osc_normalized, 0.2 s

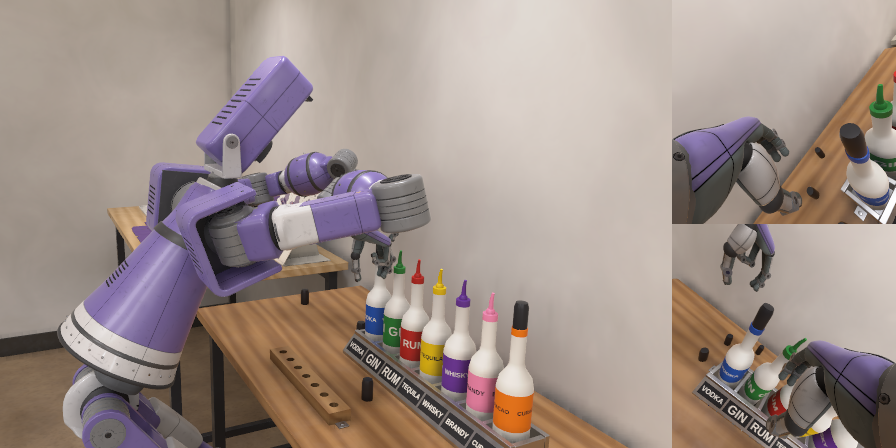R 439 -65 267, 0 0 -100, 100 7 0, 52, tips 15 13 124, 24 80 126, 6 80 125, -10 40 66. L 578 129 303, 0 0 -100, -93 38 0, 52, tips 15 -13 124, 23 -81 126, 6 -81 125, -10 -40 66. Base. Camera -275 -1291 703, 44 87 -22, 89 -45 2

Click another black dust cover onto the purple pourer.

[-0.008, 0.271, -0.089, -0.003, 0.002, 0.047, -0.09, 0.000, 0.000, 0.000, 0.000, 0.000, 0.000, 0.000, 0.000, 0.000, 0.000, 0.000, 0.000, 0.000, 0.000, 0.000, 0.000, 0.000, 0.000, -0.10, 0.000, 0.000, 0.000, 0.000, 0.000, 0.000, 0.000, 0.000, 0.000, 0.000, 0.000, 0.000, 0.000, 0.000, 0.000]
